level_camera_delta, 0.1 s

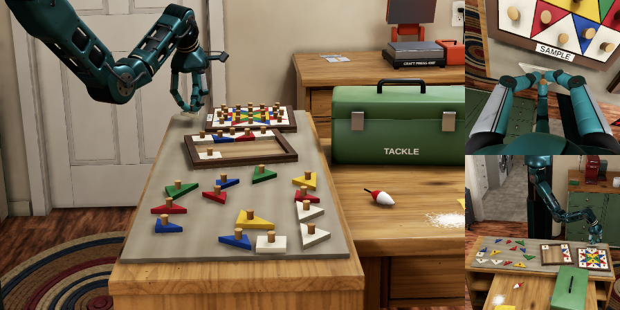R -120 450 1961, 0 100 0, -25 0 -97, 8, tips 0 -11 152, 11 6 152, -11 6 152. Base. Camera 1407, -1 29 96, 100 3 0

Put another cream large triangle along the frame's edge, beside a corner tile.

R515479480500499500492t500504498i493496496m507497496 B500500500
